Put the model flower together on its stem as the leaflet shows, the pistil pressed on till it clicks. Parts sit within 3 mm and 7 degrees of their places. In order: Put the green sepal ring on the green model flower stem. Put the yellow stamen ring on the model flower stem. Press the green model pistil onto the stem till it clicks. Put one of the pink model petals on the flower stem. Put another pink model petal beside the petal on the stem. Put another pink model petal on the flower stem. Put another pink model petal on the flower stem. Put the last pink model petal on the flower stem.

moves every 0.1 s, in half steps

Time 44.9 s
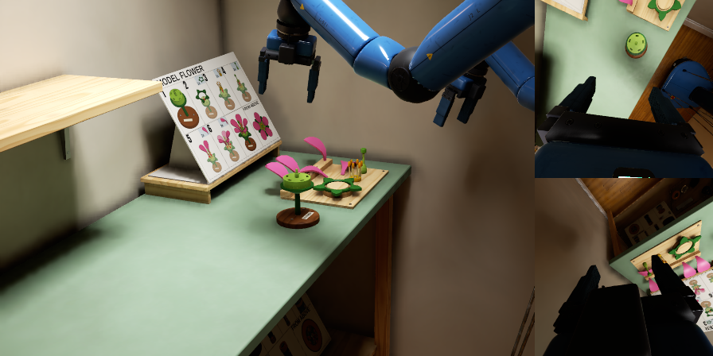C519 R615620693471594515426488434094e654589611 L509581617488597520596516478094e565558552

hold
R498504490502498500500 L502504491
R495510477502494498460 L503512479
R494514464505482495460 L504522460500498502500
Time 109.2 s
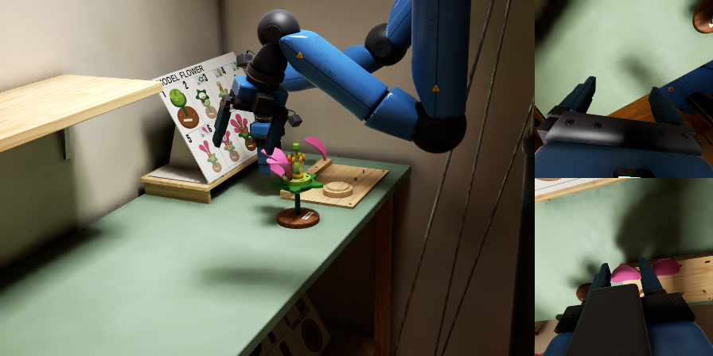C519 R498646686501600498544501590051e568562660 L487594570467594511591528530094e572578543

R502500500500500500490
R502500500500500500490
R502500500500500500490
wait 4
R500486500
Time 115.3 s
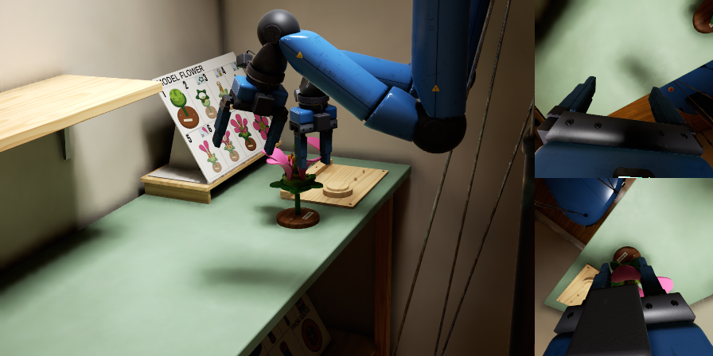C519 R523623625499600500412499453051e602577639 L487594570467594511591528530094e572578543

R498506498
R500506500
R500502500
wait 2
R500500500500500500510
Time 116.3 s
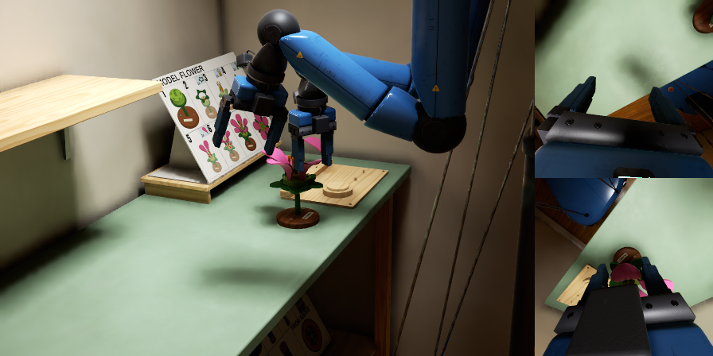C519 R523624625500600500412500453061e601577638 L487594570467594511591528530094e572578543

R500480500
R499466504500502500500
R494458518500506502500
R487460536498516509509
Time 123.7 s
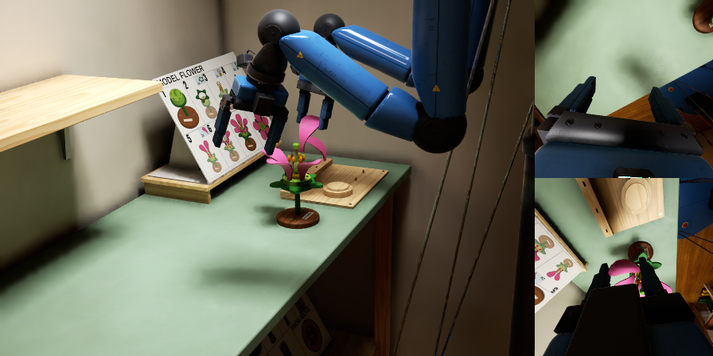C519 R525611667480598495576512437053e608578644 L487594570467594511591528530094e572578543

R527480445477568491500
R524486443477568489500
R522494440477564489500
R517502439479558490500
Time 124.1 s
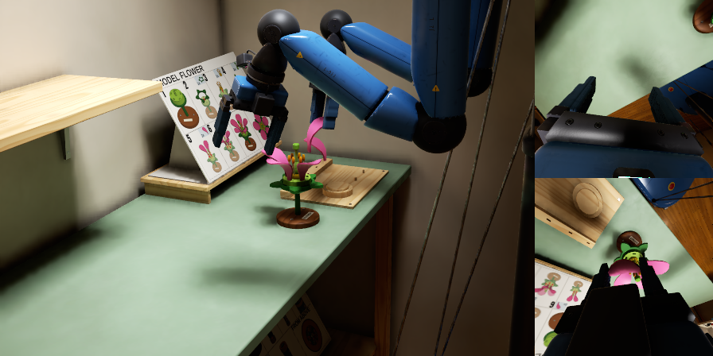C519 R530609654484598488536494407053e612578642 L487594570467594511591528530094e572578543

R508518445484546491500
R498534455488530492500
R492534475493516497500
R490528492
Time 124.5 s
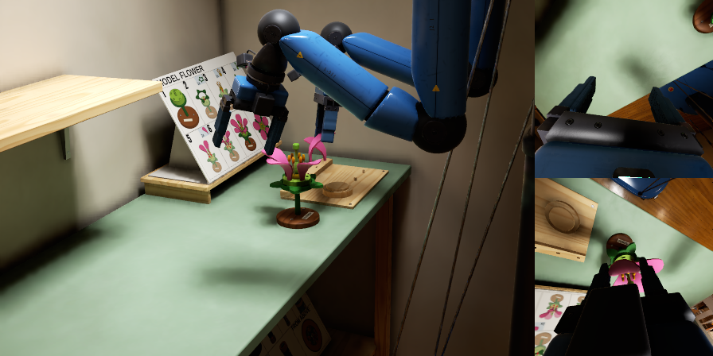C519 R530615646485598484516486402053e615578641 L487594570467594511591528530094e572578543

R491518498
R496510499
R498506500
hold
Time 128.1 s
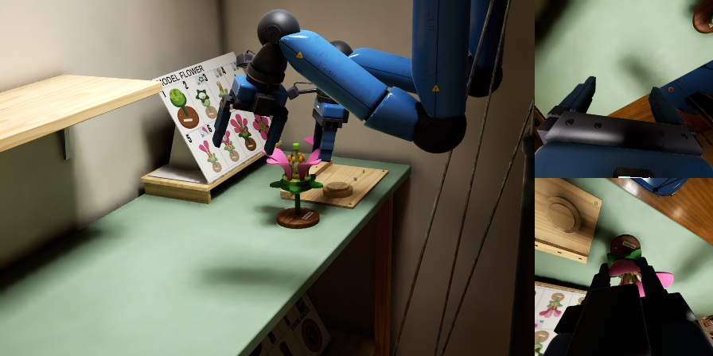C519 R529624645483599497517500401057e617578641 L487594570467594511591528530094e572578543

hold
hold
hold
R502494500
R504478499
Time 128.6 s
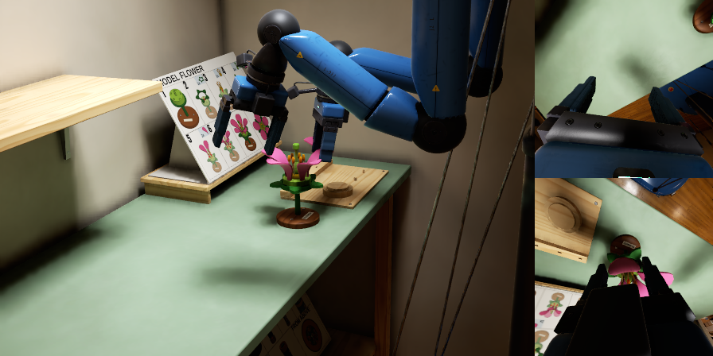C519 R529624644483599497517500401063e617578641 L487594570467594511591528530094e572578543

R508462507500498500500
R511448520502492500500
R511446541506482501507
R509458561511466502500
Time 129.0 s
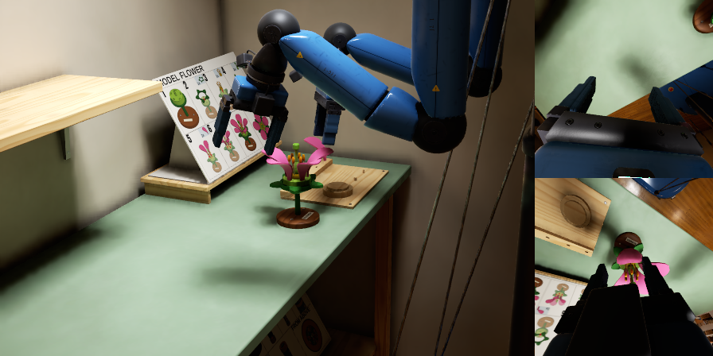C519 R531613649483598498524502403063e617578641 L487594570467594511591528530094e572578543

R510474572516452500500
R506486574518444500500
R506494574520440500500
R506498572522438499500
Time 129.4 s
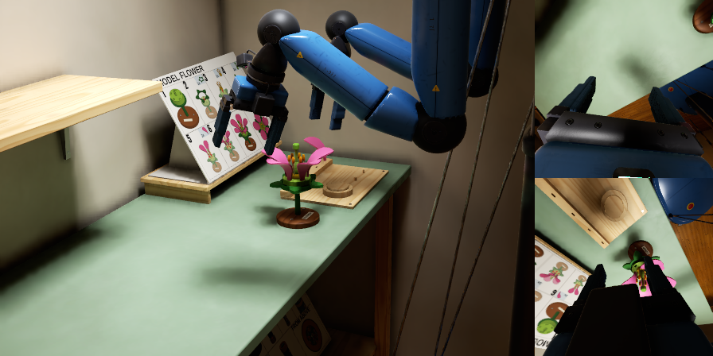C519 R532610666482598503560514421070e615578641 L487594570467594511591528530094e572578543

R504502575522438499500
R503506577522440499500
R503508579522440497500
R502510584522440497500
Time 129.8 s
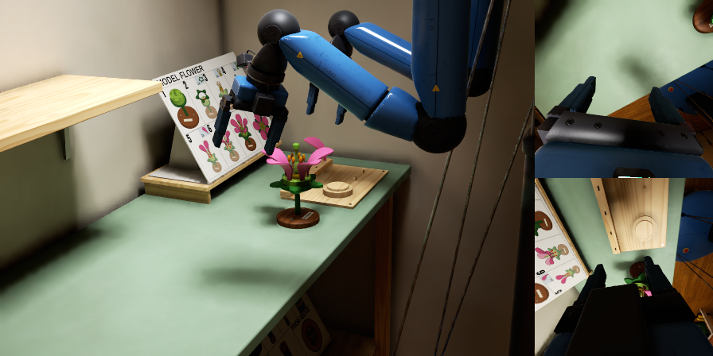C519 R533611683480597510589523460070e613578642 L487594570467594511591528531094e572578543

R503512587520440496500
R502516585519438494500
R501518586517438494500
R500518584517438494500
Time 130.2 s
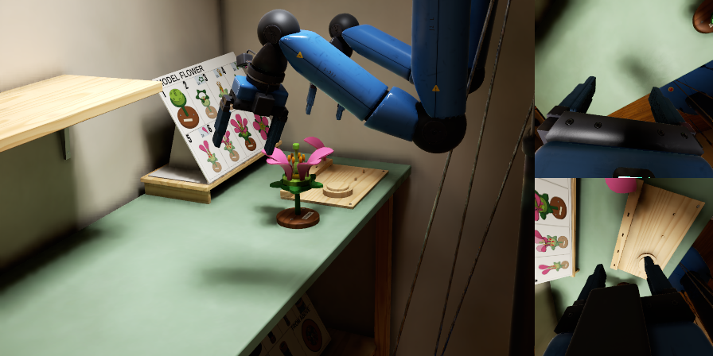C519 R534614702477596513597522508070e608578647 L487594570467594511591528530094e572578543

R501518580517436492500
R501520578515434493500
R500522576515434493500
R500524574517434492500
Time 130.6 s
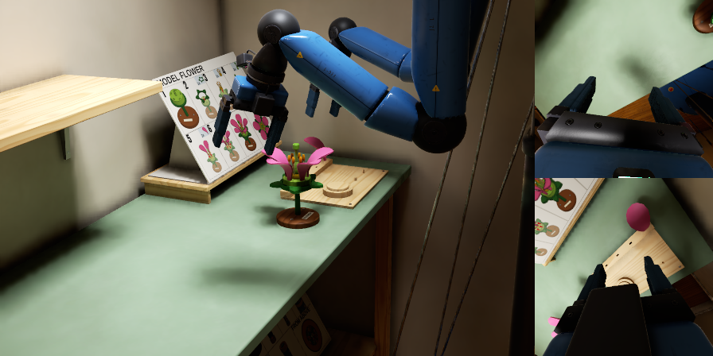C519 R534619720476596512582513556070e602576655 L487594570467594511591528530094e572578543

R498528572515434493500
R496536575513440493500
R495544569511454494500
R492546547507472496500
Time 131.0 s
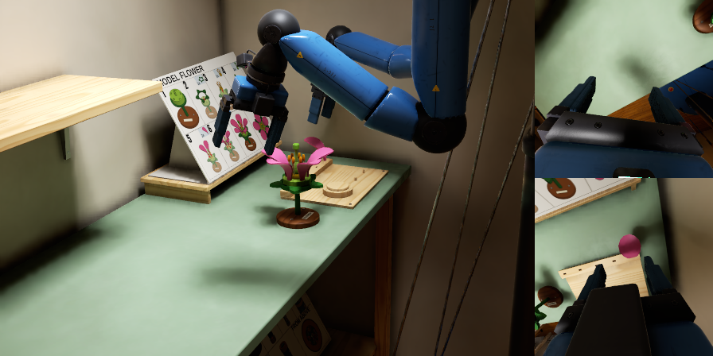C519 R533627736476596510550503587070e596572666 L487594570467594511591528530094e572578543

R491542525506486499500
R492530510
R495518503
R498510500500500500500
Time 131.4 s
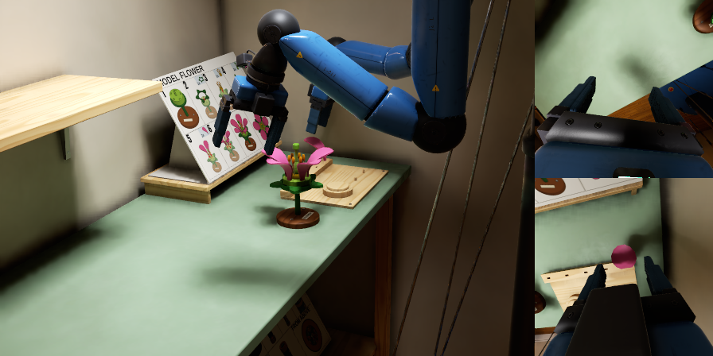C519 R531634740476596511544501590070e594571670 L487594570467594511591528530094e572578543

R498506500
R498504500
hold
hold
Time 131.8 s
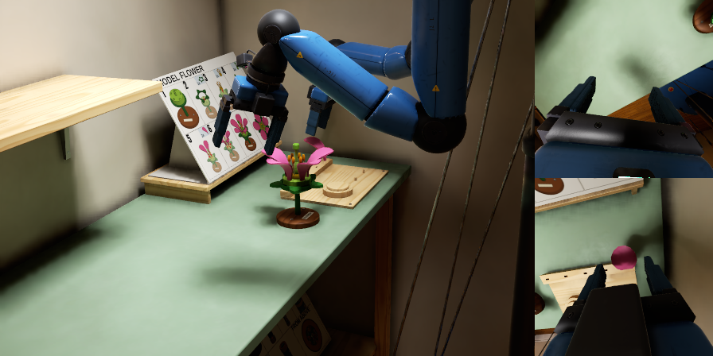C519 R531636740476596511544501590070e593571670 L487594570467594511591528530094e572578543

hold
hold
R498512500
R494526501502500498500
R492532502
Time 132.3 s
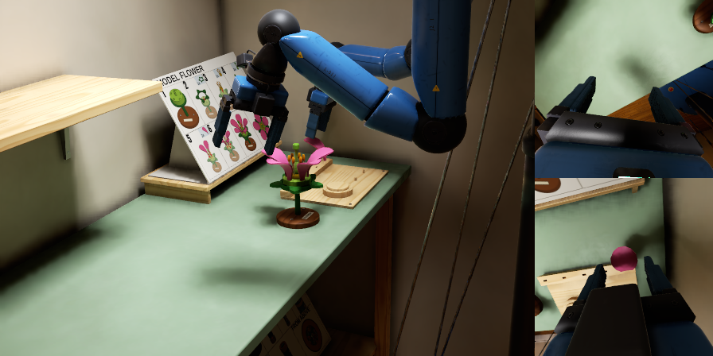C519 R530638740476596511544501590070e593570671 L487594570467594511591528530094e572578543

R491532504
R493526504
R496520501
R498512500
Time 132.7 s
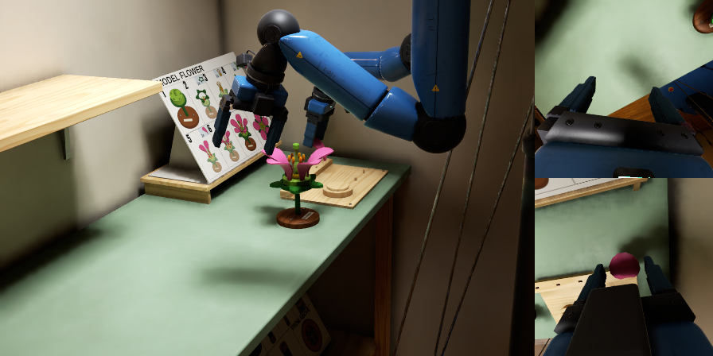C519 R529645740477597511544500590070e591569673 L487594570468594511591528530094e572578543

R498506500
R498502502
hold
hold
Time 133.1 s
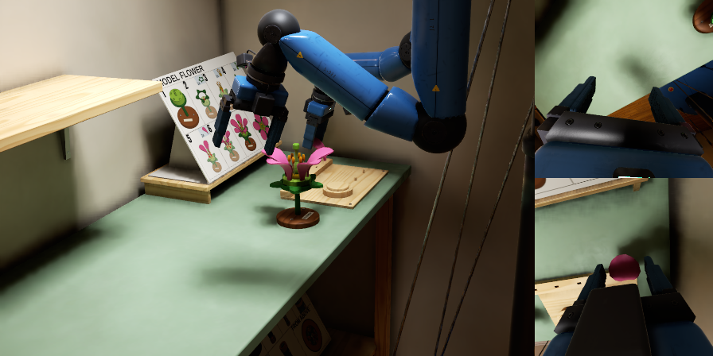C519 R528646741477597512544500590070e590568673 L487594570467594511591528530094e572578543

R500500498500500500460
R502500498500500500460
R502500500500500500460
R500500500500500500460
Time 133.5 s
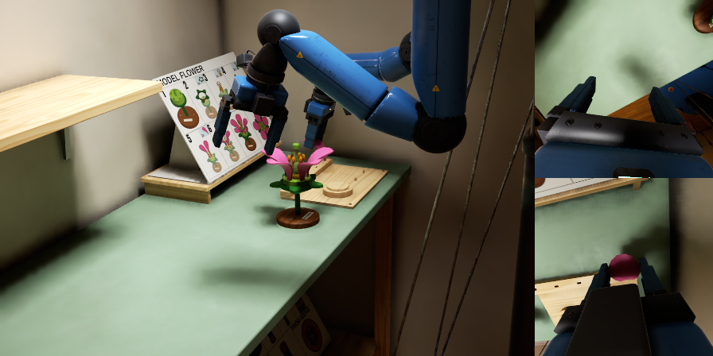C519 R528646740477597512544500590053e590568673 L487594570467594511591528530094e572578543

R500498500500500500460
R500498500500500500490
R500500500500500500490
R500500500500500500490
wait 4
R500484500
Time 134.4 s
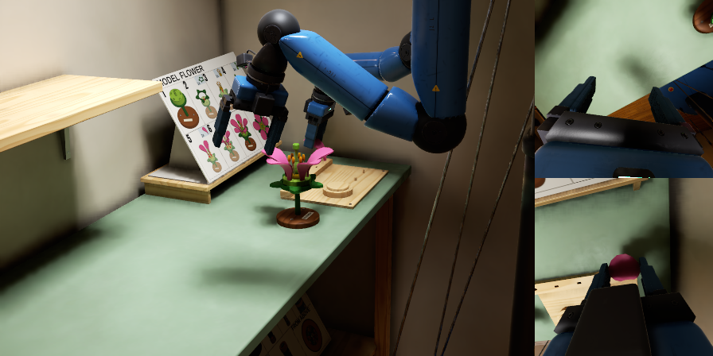C519 R528646740477597512544500590053e590568673 L487594570467594511591528530094e572578543

R498466498
R497448488500504500500
R496434472500510502500
R491430443498524502500
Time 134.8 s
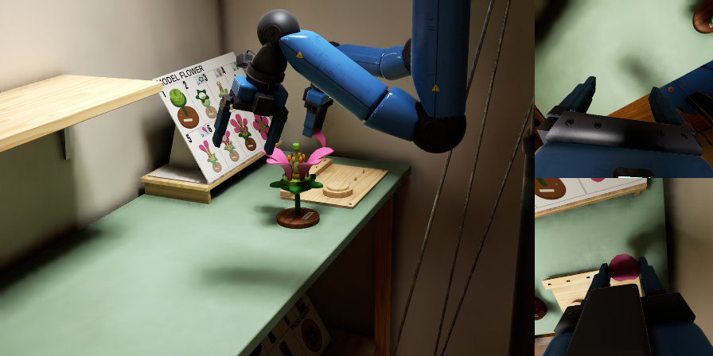C519 R528635738477596513547500588053e593571669 L487594571468594511591528530094e572578543

R487434415497540505500
R487440396496550509500
R486446388494554511500
R485452385492554512500
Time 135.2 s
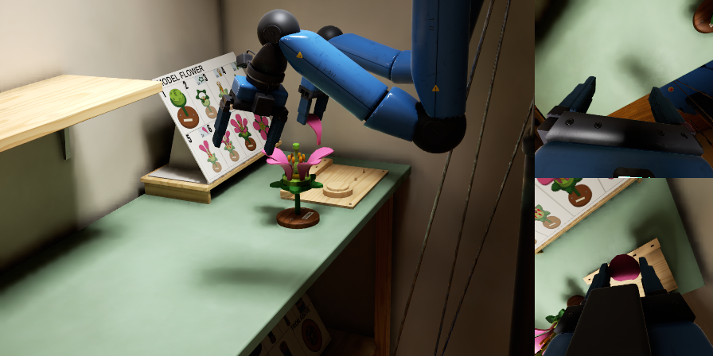C519 R525623720476595518571504570053e600576655 L487594570468594511591528531094e572578543

R487456384492552510500
R487460386492552508500
R485464387493554506500
R488470388494554501500
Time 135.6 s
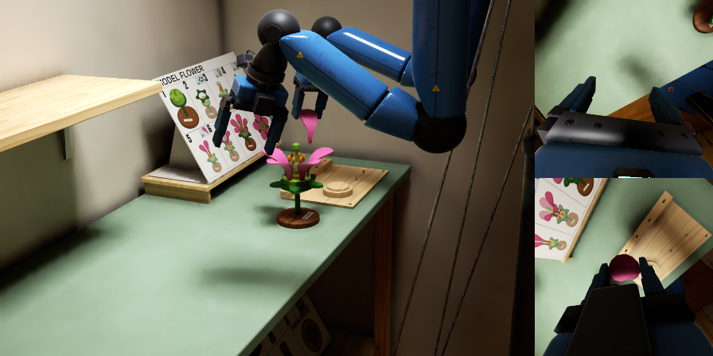C519 R522612691479595524594513531053e605577646 L487594570467594511591528530094e572578543

R488478392496554501500
R489488394500552500500
R489498396502546500500
R489516412500530500500
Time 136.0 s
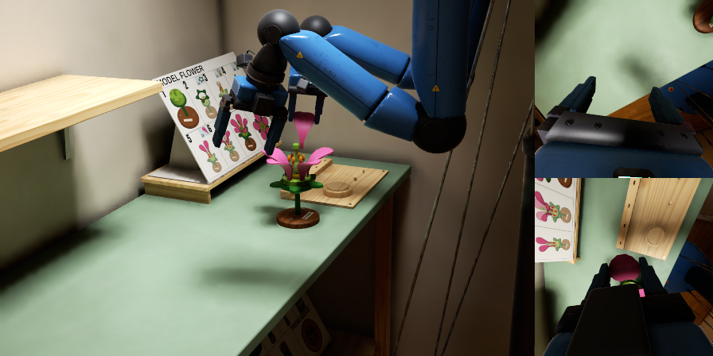C519 R520609668489595530599514493053e602577642 L487594570467594511591528530094e572578543

R490530437500516500500
R496532462500508500500
R498528480
R500520490
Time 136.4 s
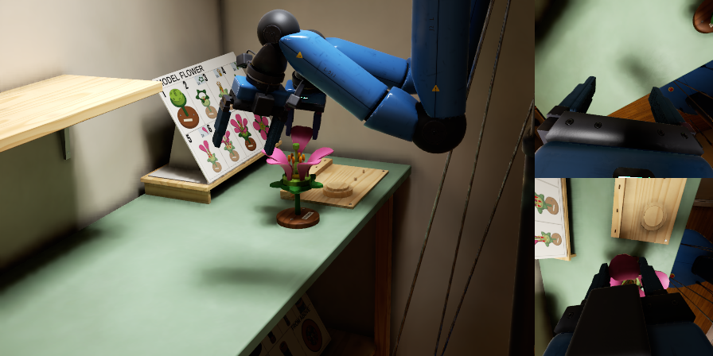C519 R518615658491595531598514486053e601577641 L487594570468594511591528530094e572578543

R501512496
R500506498
R500502498
R500500498
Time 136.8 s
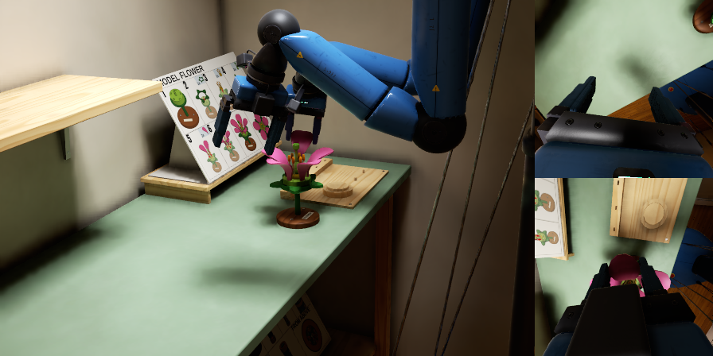C519 R518617657491595531598514486053e602577641 L487594570467594511591528530094e572578543

hold
R500500500
hold
R500500500
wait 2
R500502500
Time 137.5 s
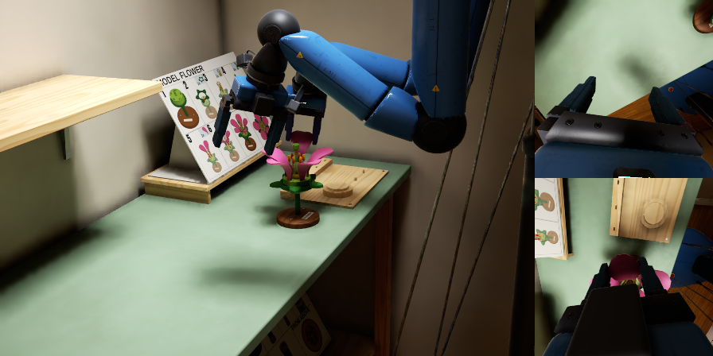C519 R518617657491595531598514486053e602577641 L487594570467594511591528530094e572578543

R500506502
R500510502
R500512500
R500510500
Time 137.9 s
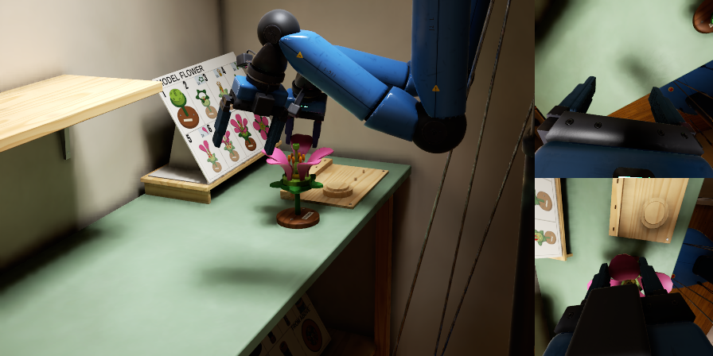C519 R518620658491595531598514486053e602577641 L487594570467594511591528530094e572578543

R500506498
R499502496
R501502496
R501504496
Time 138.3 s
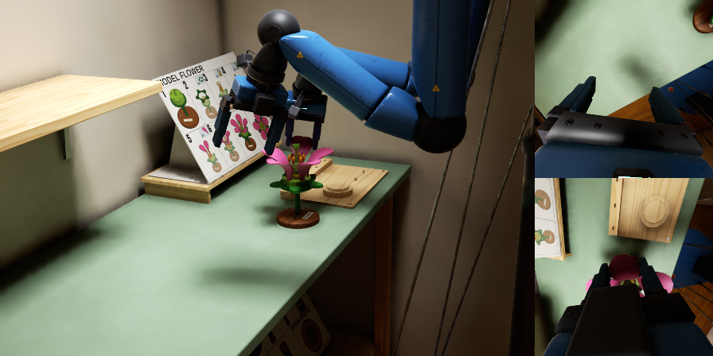C519 R518620657491595531598514486053e602577641 L487594570467594511591528530094e572578543

R502502498
R504504499
hold
R500504502499500496500
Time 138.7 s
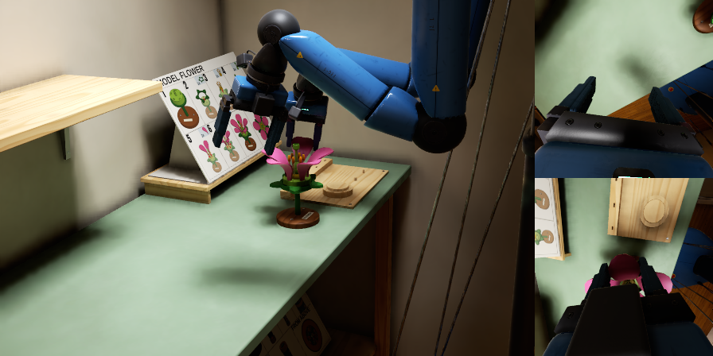C519 R518621657491595531598514486053e603577641 L487594570468594511591528530094e572578543

R498502502498500490500
R496502501497500488500
R494504501499500488500
R494506501499500488500
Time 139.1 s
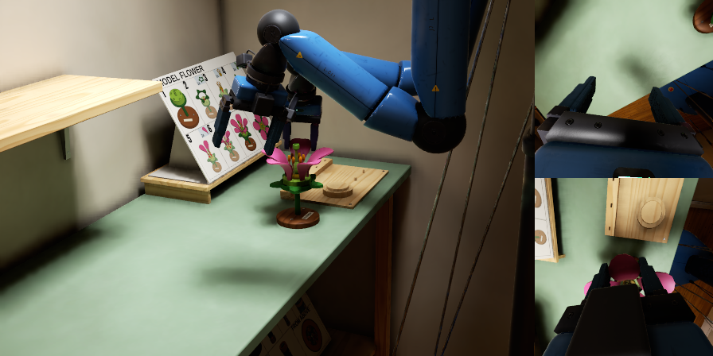C519 R517622657500595530599505485053e597576641 L487594570468594511591528531094e572578543

R494506501498500490500
R496506501498500492500
R498506500
R498504500
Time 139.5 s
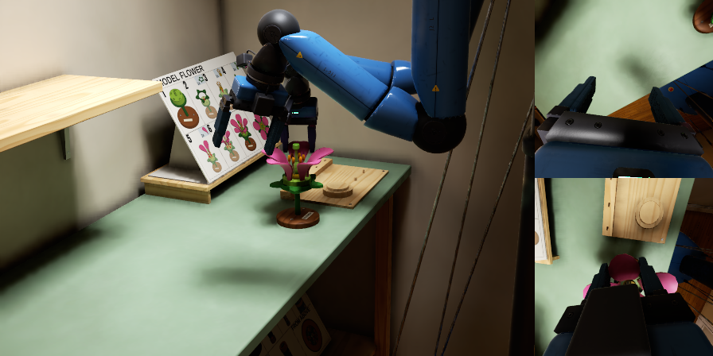C519 R516623657504596529599500485053e593575641 L487594570467594511591528530094e572578543

R500502500
hold
hold
R500500500500500500510
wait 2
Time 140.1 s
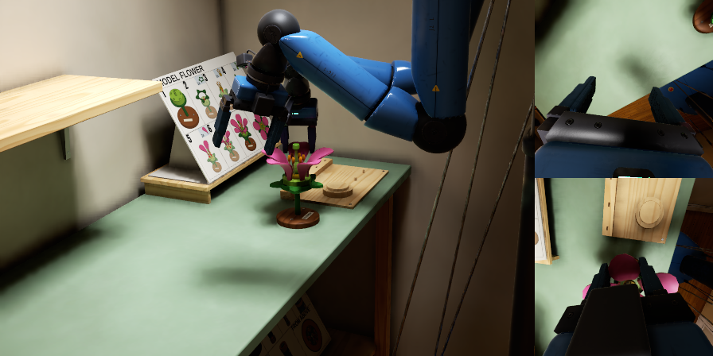C519 R516624657504596529599500485053e594575641 L487594570467594511591528530094e572578543

hold
hold
hold
hold
R499488496
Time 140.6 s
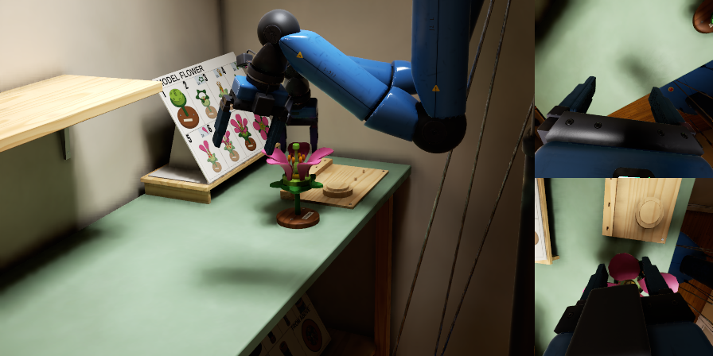C519 R516624657504596529599500485063e593575641 L487594570467594511591528530094e572578543

R498474492500500500531
R505460487497500505500
R515450484494498511500
R537446484487496523500
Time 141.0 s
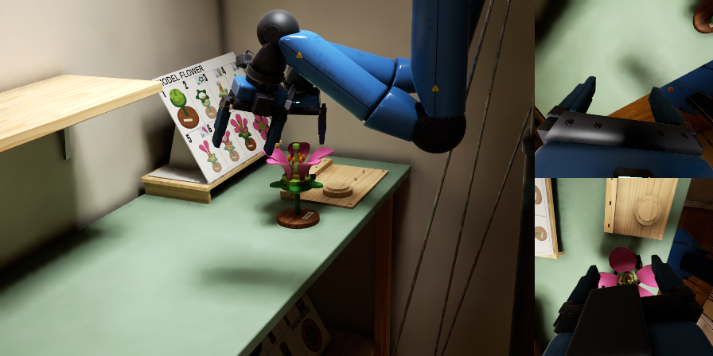C519 R517615655500596527599504486094e596576641 L487594570468594511591528530094e572578543

R560448483477496534500
R577452485475496536500
R585454487480496531500
R576462489484496522500
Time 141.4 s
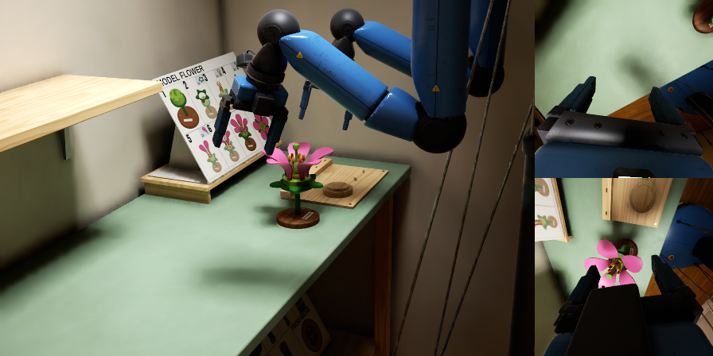C519 R531605652477597512596525487094e622578641 L487594570468594511591528530094e572578543

R556472492489498517500
R536480494494498510500
R523486495
R514492497500500500500
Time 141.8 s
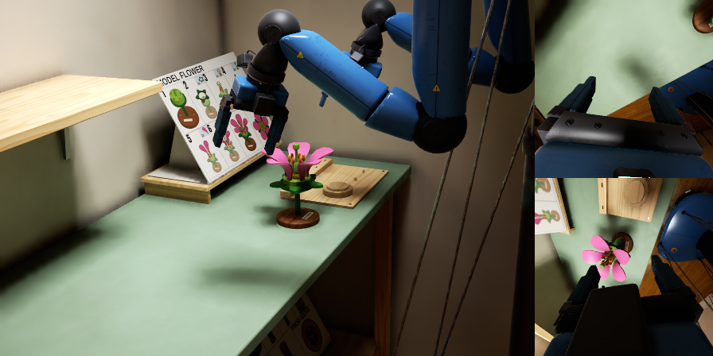C519 R542599650466594505593534487094e635576639 L487594570467594511591528531094e572578543

hold
hold
hold
hold
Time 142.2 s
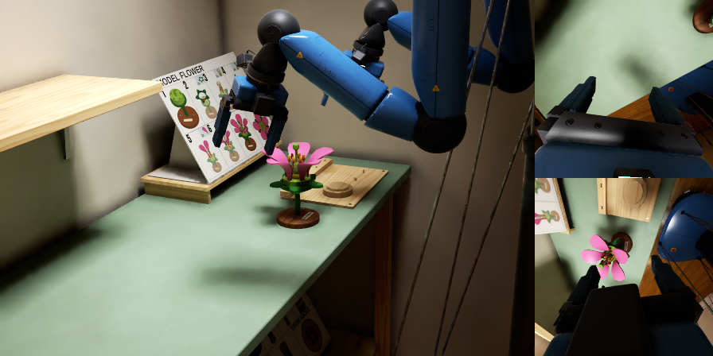C519 R543599650466594505593534486094e635576639 L487594570467594511591528530094e572578543

hold
hold
hold
hold
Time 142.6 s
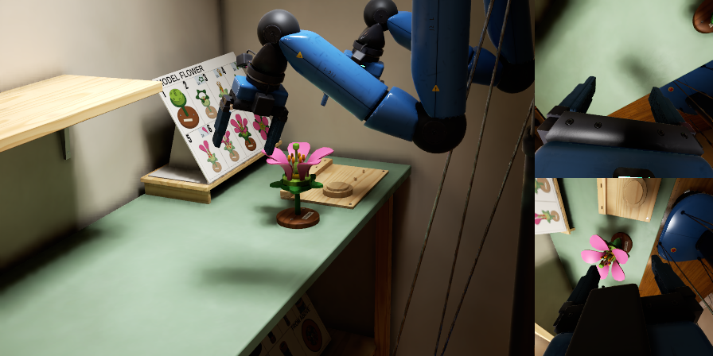C519 R543599650467594505593534486094e635576639 L487594570468594511591528530094e572578543

hold
hold
hold
hold
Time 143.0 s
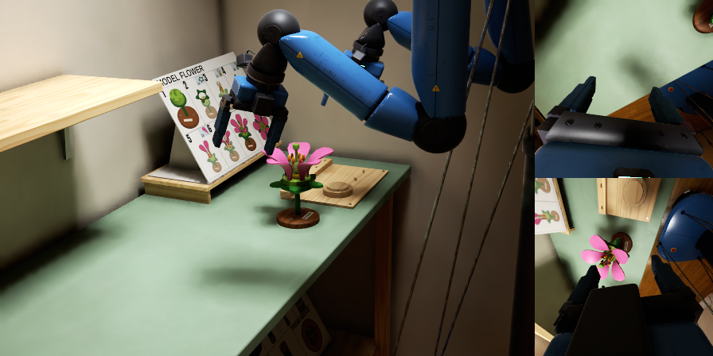C519 R543599650467594505593534486094e635576639 L487594570467594511591528530094e572578543

done
